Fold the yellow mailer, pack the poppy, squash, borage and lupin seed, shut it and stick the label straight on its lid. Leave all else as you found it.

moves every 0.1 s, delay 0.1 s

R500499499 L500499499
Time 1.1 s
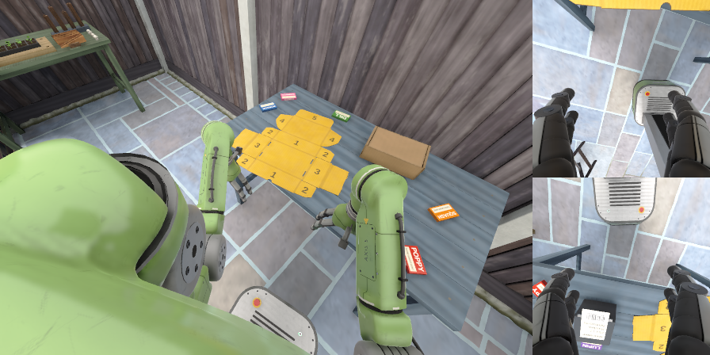C554 R558646304500600500414500552126t518426647i518574647m482574647r482426647e553611233 L470660355500600500586500448126t518574647i518426647m482426647r482574647e468616281 E531554

R500497499 L500497499
R500490499e500491500 L500490499e500491500
R500482499e500483500 L500481499e500483500
R500475499e500478500 L500474499e500477500
R500474498e500477500 L500473499e500475500
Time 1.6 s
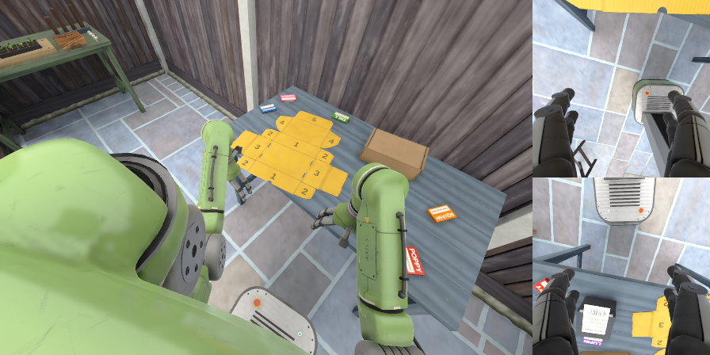C554 R558645304500600500414500552126t518426647i518574647m482574647r482426647e553610233 L470658355500600500586500448126t518574647i518426647m482426647r482574647e468616281 E531554

R500474499e500477500 L500474499e500475500
R500477499e500477500 L500477499e500477500
R500482499e500480500 L500482499e500481499
R500490499e500489499 L500490499e500489499
hold
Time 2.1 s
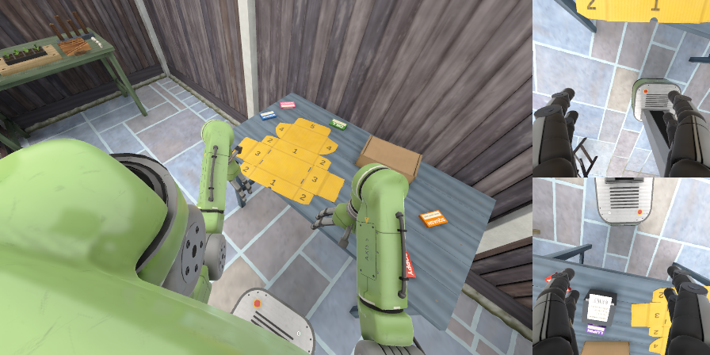C554 R558645304500600500414500552126t518426647i518574647m482574647r482426647e554610233 L470659355500600500586500448126t518574647i518426647m482426647r482574647e468616281 E531554

hold
hold
hold
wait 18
R517499502502498492500t500504500i500496500m500496500r500504500 Lt500495500i500505500m500505500r500495500
R537497506504495482500t500510500i500490500m500490500r500510500 Lt500490500i500510500m500510500r500490500
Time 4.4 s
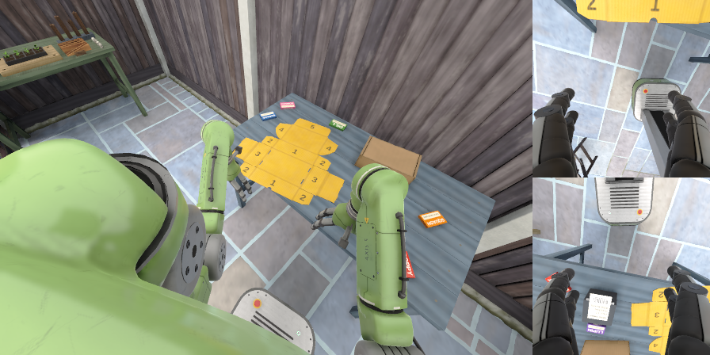C554 R558645305501600500414501552126t518426647i518574647m482574647r482426647e554610233 L470659355500600500586500448126t518574647i518426647m482426647r482574647e468616281 E531554

R558490512507492470500t500512500i500488500m500488500r500511500 Lt500488500i500512500m500512500r500488500
R571481518509491462500t500510500i500489500m500489500r500511500 Lt500490500i500510500m500510500r500490500
R574468521509490458500t500507500i500489500m500489500r500511500 Lt500499501i500503501m500503501r500497501
R570456522509489457500t500505500i500489500m500489500r500511500 Lt500492502i500516502m500516502r500484502
R561445522509489457500t500505500i500489500m500489500r500511500 Lt500502500i500502500m500502500r500498500
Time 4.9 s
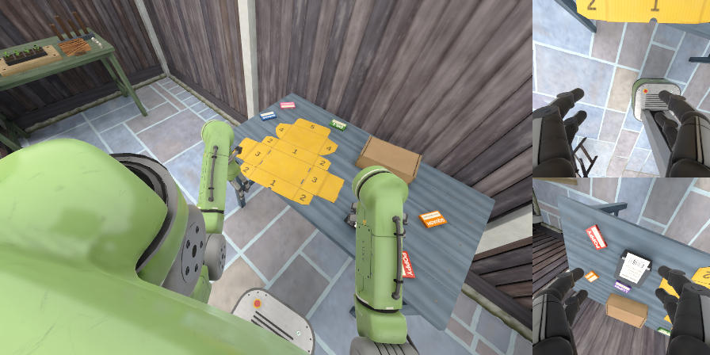C554 R591635314554583516420544541099t518441647i518557647m482557647r482443647e554618234 L470659355500600500586500448106t518562647i518439647m482439647r482561647e468616281 E531554

R553438523509489457500t500506500i500489500m500489500r500511500 L501500499500501500500t500499499
R542431522509489457500t500507499i500489495m500489495r500511495 L505500500500506500500t500502499i500499499m500499499r500501499
R531426521509488457500t500508500i500489491m500489491r500511492 L510501502500513500500t500489500i500516500m500516500r500484500
R519423520508488457500t500509499i500488485m500488485r500512485 L515502504500521500500t500498499i500498499m500498499r500502499
R508424520506487458500t500509496i500493490m500493490r500509488 L519503506500527500500
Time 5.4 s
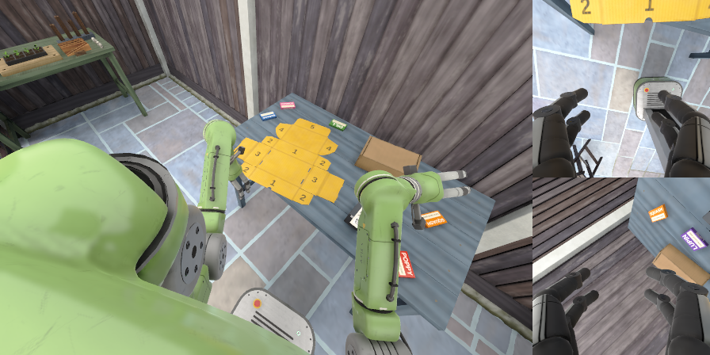C554 R615600326589524539461584538071t518451647i518539641m482539641r482461641e554624235 L473659356500600500579500438087t518555648i518451648m482451648r482549648e469616282 E531554

R497427518505486458500t500509492i500496493m500496493r500504493 L520503508501529500500t500505499
R487432517504485459500t500509489i500498497m500498497r500502497 L517503509501528500500
R476440516502485460500t500508490 L511503509500527499500
R467448516500484461500t500503495 L506502510500525499500
R459459516497483461500t500502496 L500502511500523500500
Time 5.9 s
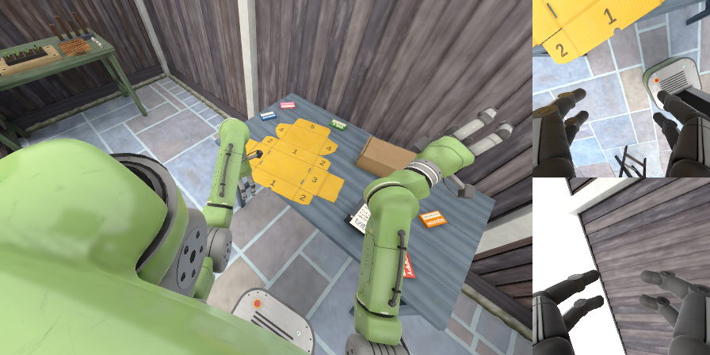C554 R610564336571462559515590540049t518466634i518532631m482531631r482469631e555628233 L481661361500600500539500408100t518558646i518442646m482442646r482558646e471619288 E531554

R453471516494483462500t500502497 L494501512500521500500
R448485516492482463500t500502501i500495498m500495498r500505498 L487501512500519500500
R444498515490481464500t500500501i500500499m500500499r500500499 L482500513501518500500
R440512514487481464500t500501499i500501500m500501500r500499500 L477500513501516500500
R437524512485480465500e500495492 L475500513500516500500e497501507
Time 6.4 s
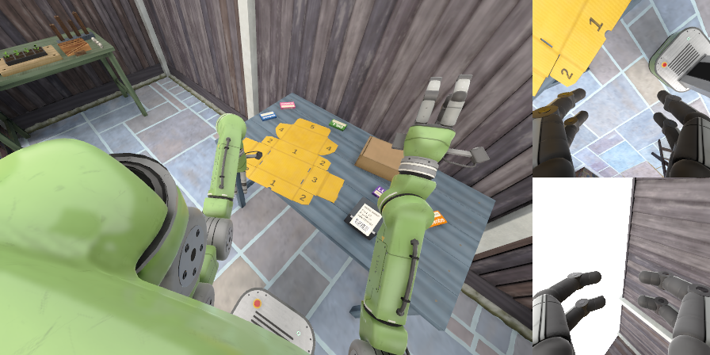C554 R583555346517442580556572540046t518467633i518529630m482529630r482471630e555627229 L476662368500600500504500400100t518558646i518442646m482442646r482558646e469621294 E531554

R435537508483479466500 L476500512500516500500e494500513
R434549504481478467500 L480499512500517500500e495502513
R435561497479477467500 L488499512500520500500e497503513
R437569490477476467500 L498498512501523500500
R442577481476476467500 L515498511501527500500
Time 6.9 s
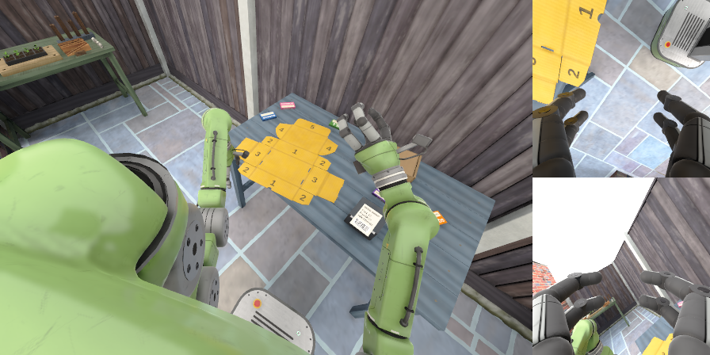C554 R548579348460477589576546546047t518469631i518531631m482531631r482469631e555625224 L466663374500600499472499404100t518558646i518442646m482442646r482558646e467621301 E531554

R447582473475476467500 L533497510500531500500
R457586464474477466500 L554498507500537500500
R468586457474477465500 L573497503501542500500
R483583450474479464500 L591497492501546500500
R497578446474481463500 L604496481500549500500
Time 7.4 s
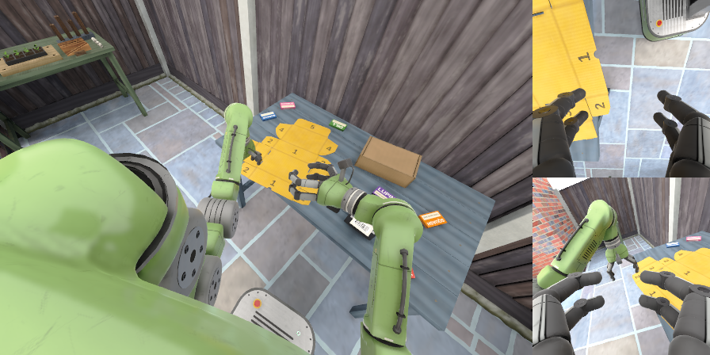C554 R525624332436545562575523561047t518469631i518531631m482531631r482469631e553622220 L491662379500600500420500440100t518558646i518442646m482442646r482558646e478621306 E531554

R515570445474483461500 L610496467500552499500
R532561447476486459500 L609495457500552499500
R550547452478490458500e500495499 L598496450500550499500e525497494
R562534458481494458500e500499499 L582496451499545499500
R561518471487498463500 L556497464499534499500
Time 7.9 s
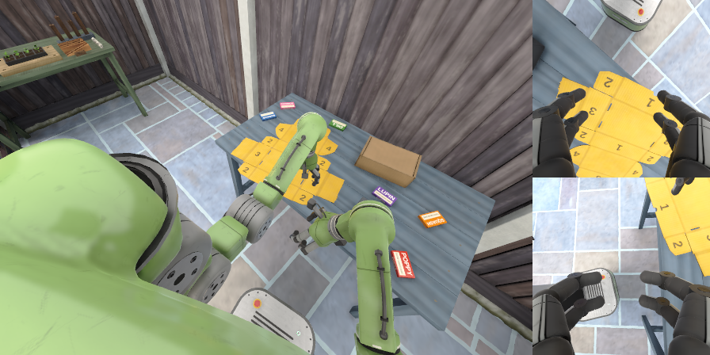C554 R540656305477595521568500573047t518469631i518531631m482531631r482469631e552619218 L543660360499600500403499525100t518558646i518442646m482442646r482558646e498618303 E531554

R550506482492500471500 L533497479500523499500
R529500492496501483500 L513498491500511498500
R510499497 L502499497500504499500
hold
R499499500500500499500
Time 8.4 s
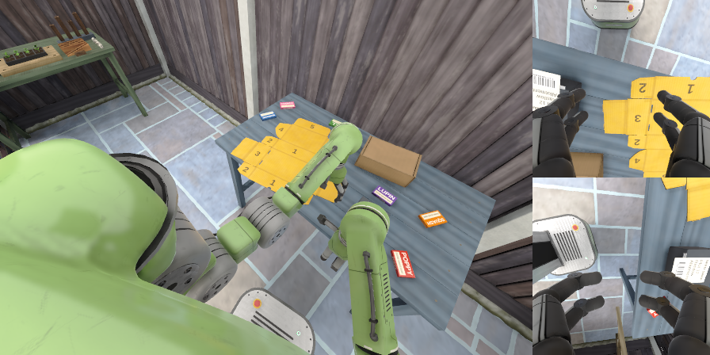C554 R559659299510599512565485574047t518469631i518531631m482531631r482469631e552619217 L556659352499600500415500552100t518558646i518442646m482442646r482558646e502617301 E531554

hold
hold
hold
hold
R499499498 L499499499
hold
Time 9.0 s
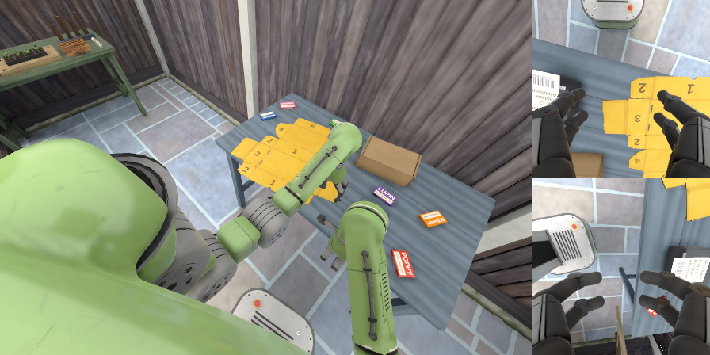C554 R559659299510599512565484574047t518469631i518531631m482531631r482469631e552619217 L556659352500600500415500552100t518558646i518442646m482442646r482558646e502617301 E531554

hold
hold
B501502500
B505509500
R499500500 B511519500
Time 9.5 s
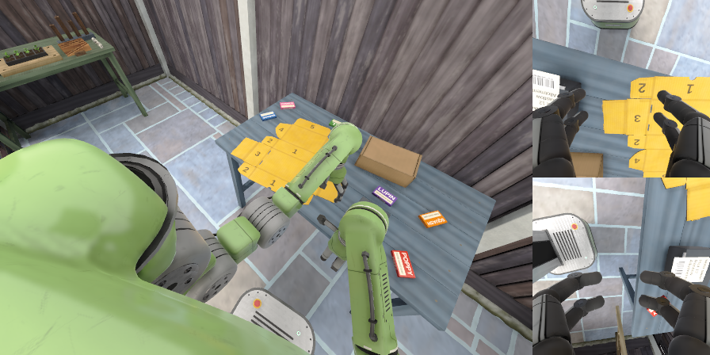C554 R558658299510599512565484574047t518469631i518531631m482531631r482469631e552619218 L556659353499600500415499552100t518558646i518442646m482442646r482558646e502617303 E531554

B517529501
B523538501
B527545501
B531552501
B533556501
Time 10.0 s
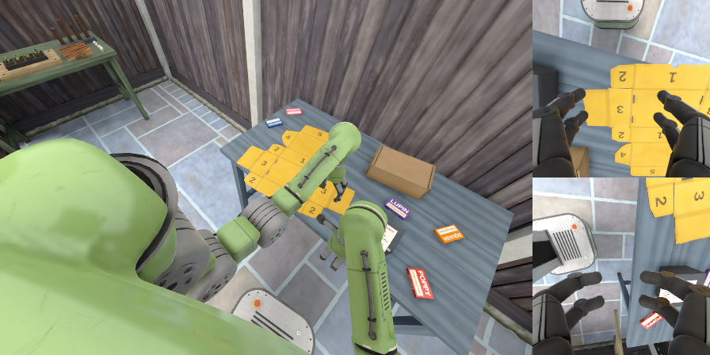C554 R558659299510599512565484574047t518469631i518531631m482531631r482469631e552619218 L556659353500600500415500552100t518558646i518442646m482442646r482558646e502617302 E531554

B535559501
B535560501
B535560501
B534558501
B532553501
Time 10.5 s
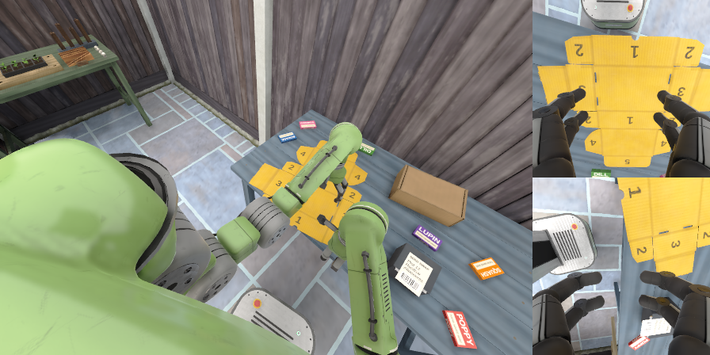C554 R559659298510599512565484574047t518469631i518531631m482531631r482469631e553619217 L556659352500600500415500552100t518558646i518442646m482442646r482558646e503617301 E531554

B528547501
B523540500
B518531500
B513522500
L501498496 B507512501
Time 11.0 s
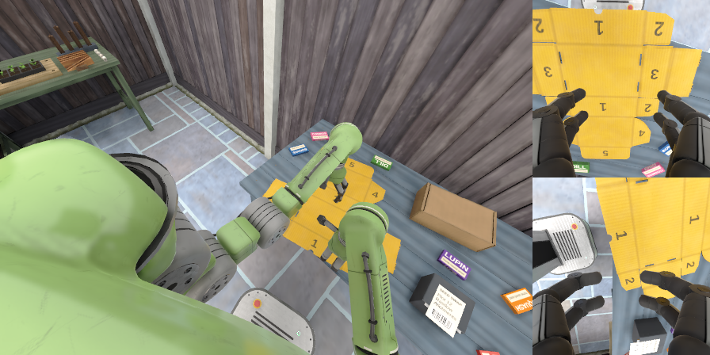C554 R559659298511599511565484574047t518469631i518531631m482531631r482469631e553619215 L557659351500600500415500552100t518558646i518442646m482442646r482558646e503617300 E531554

hold
hold
hold
hold
hold
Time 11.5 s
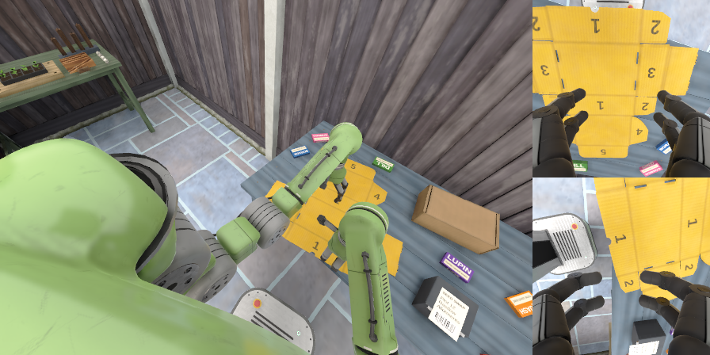C554 R558659299510599512565484574047t518469631i518531631m482531631r482469631e552619218 L556659353500600500415500552100t518558646i518442646m482442646r482558646e502617302 E531554

hold
hold
hold
hold
E498500
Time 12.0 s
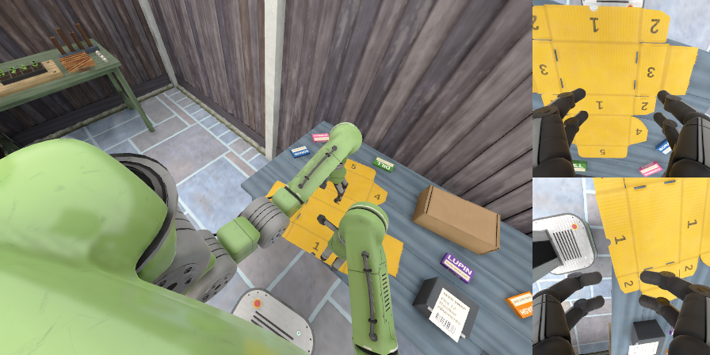C554 R559659298510599512565484574047t518469631i518531631m482531631r482469631e552619217 L556659352500600500415500552100t518558646i518442646m482442646r482558646e502617301 E531554

E481499
E451496
E418494
E397492
E397492
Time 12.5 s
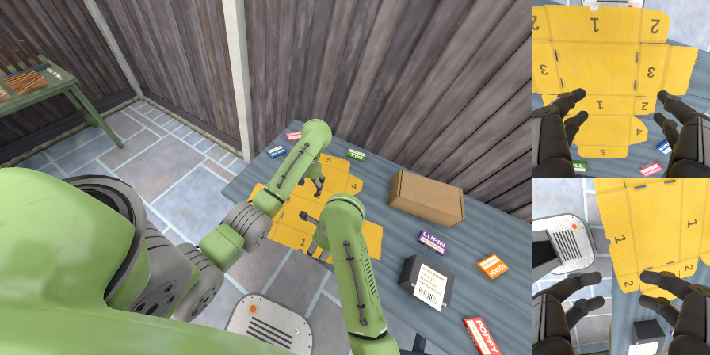C553 R540659310507599514544484589047t518469631i518531631m482531631r482469631e555619230 L523659361500600500404500528100t518558646i518442646m482442646r482558646e485618298 E516553

E419494
hold
hold
hold
hold
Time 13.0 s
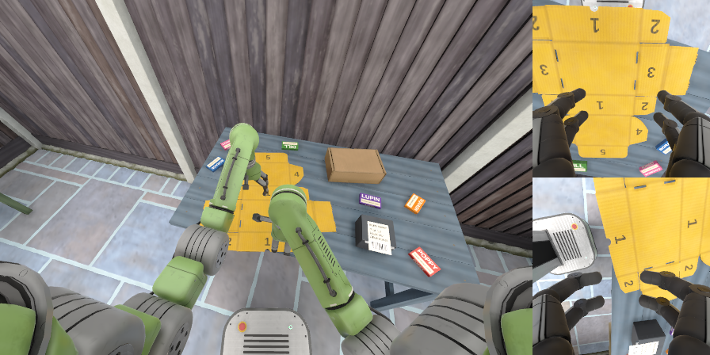C552 R517659317503599515518484597047t518469631i518531631m482531631r482469631e553619244 L487660361500600500400500500100t518558646i518442646m482442646r482558646e467618290 E500552

hold
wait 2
R500502499 L500501499
R500507499e500508501 L500507499e500508501
R500514499e499515501 L500514499e500515501
R500518499e499519501 L499518499e500519501
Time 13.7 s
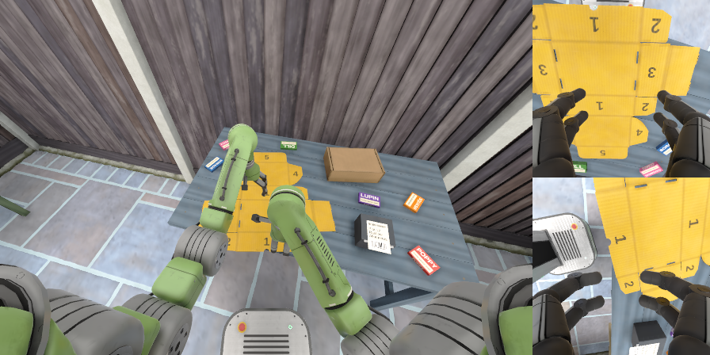C552 R517660317503599515517484597047t518469631i518531631m482531631r482469631e554620244 L486660361500600500400500500100t518558646i518442646m482442646r482558646e467619290 E500552

R500514500e499515501 L500513500e500514501
L500506499
hold
hold
hold
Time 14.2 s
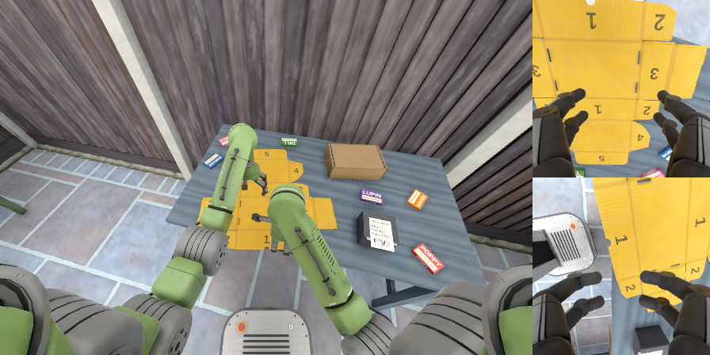C552 R517660317503599515517484597047t518469631i518531631m482531631r482469631e553620244 L486660361500600500400500500100t518558646i518442646m482442646r482558646e467618290 E500552

hold
R497521501500491500500 L500519501
R495542502500483500500 L500538503
R496552503500480500500 L500549503
R496548503500481500500 L500546504
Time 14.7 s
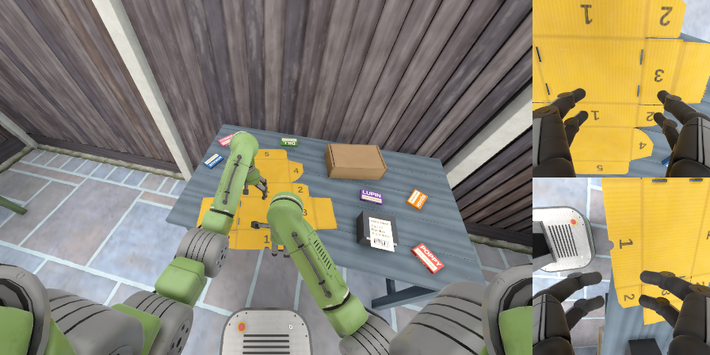C552 R515673318500599515499485599047t518469631i518531631m482531631r482469631e554626243 L487672363500600499400500500100t518559646i518442646m482442646r482558646e467623290 E500552

R496537502501484500500 L499539502
R497524500501489500500 L499529501
R499511499 L500521499
L500517498
L500516497
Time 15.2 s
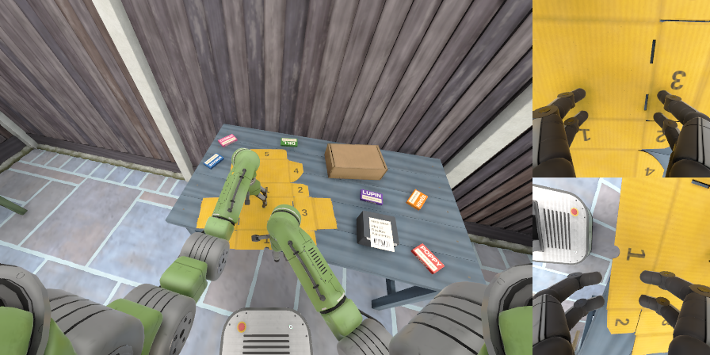C552 R514684319498599515483484597047t518469631i518531631m482531631r482469631e554630243 L486688363500600499400500500100t518559646i518442646m482442646r482558646e467628289 E500552

L500515498
L500510498
hold
hold
Lr500499501
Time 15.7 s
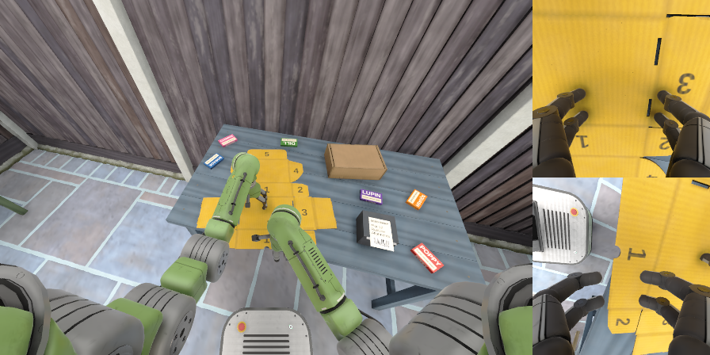C552 R514684319498599516483484597047t518469631i518531631m482531631r482469631e554630244 L487690364500600501400500500101t518559646i518442646m482442646r482559646e466629290 E500552

Li500500501
R499500501
hold
Lm500499501r500499501
R500500501
hold
Li500499501
R501504500506503501500 L500511497r500499501
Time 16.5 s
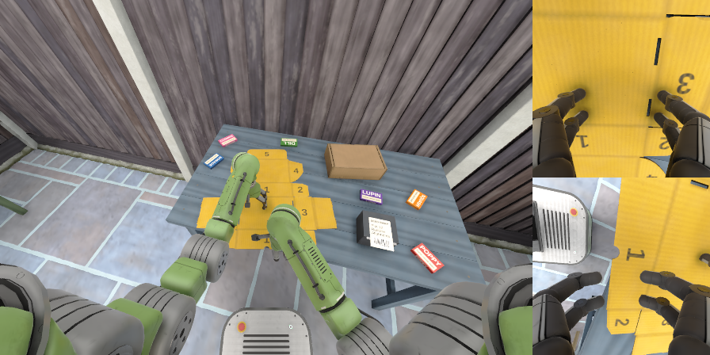C552 R514684320498599516483484597047t518469631i518531631m482531631r482469631e554630244 L487690364500600501400500500101t518559646i518442647m482442647r482559646e466629290 E500552

R504510499516509502500 L500517495
R505512498521512502500 L500520494m500499500r500498501
R505510499519511502500 L500521494
R503514502513507501500
R501523503506503500500 Lr500497502
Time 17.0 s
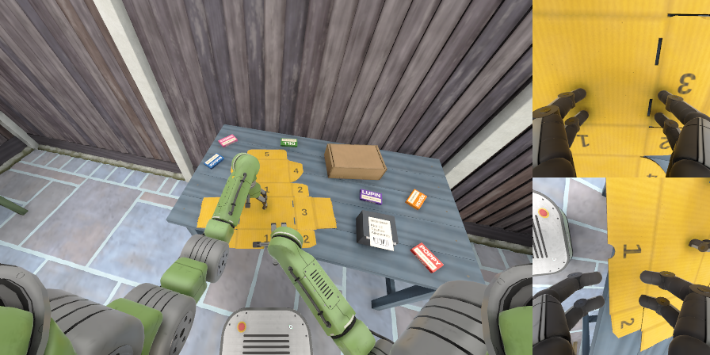C552 R516689321499591541498459591047t518469631i518531631m482531631r482469631e563633234 L487690365501600502400501500101t518559646i518443647m482442647r482560646e466629291 E500552

R500524505502501500500
R500515508 Lt500498501i500498501r500496502
R500506509 Li500497501m500498499
R500501510
R500497508 Lr500495502
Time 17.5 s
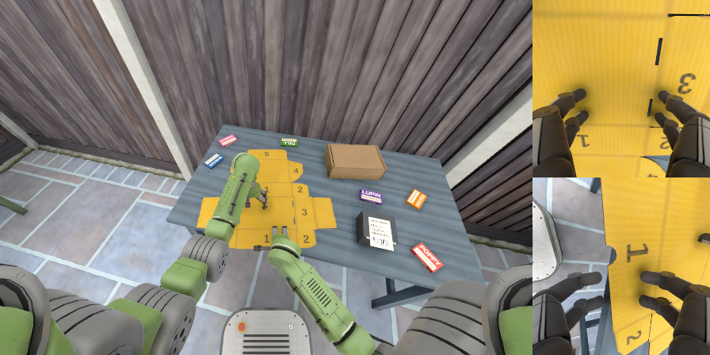C552 R516696323500590544500456590047t518469631i518531631m482531631r482469631e562635235 L487690365501600502400501500101t518559647i518443646m482441647r482560646e466629291 E500552

R500490506r500501500 Lm500501500
R500483508499500500500 Li500496501
R500478513497500500500r500505499 Lt500497501
R500475520495500500500r500507498 Lt500497500
R499471527494500500500t500503499r500511498 Lr500494501
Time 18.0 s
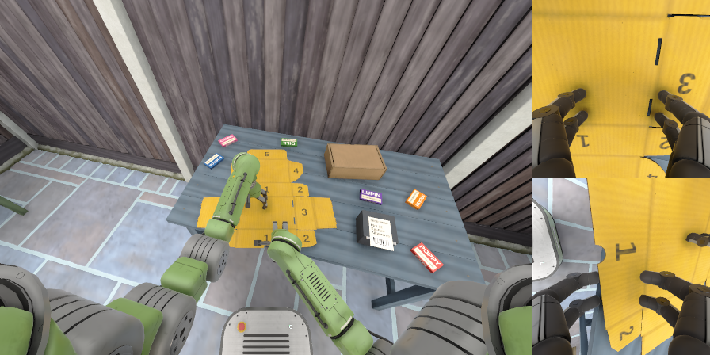C552 R516689326500591542500458591050t518465632i518531631m482531631r482462632e559633238 L487690365500600501400500500100t518559647i518442647m482441646r482560647e467629291 E500552

R499474532493500500500t500505498
R500478535494500500500t500503500i500499500m500499500r500505500
R500484536495500500500t500504500i500495499m500495499r500506499
R500489535t500506500i500492498m500492498r500509498 Li500496501r500494502
R500496533t500505499
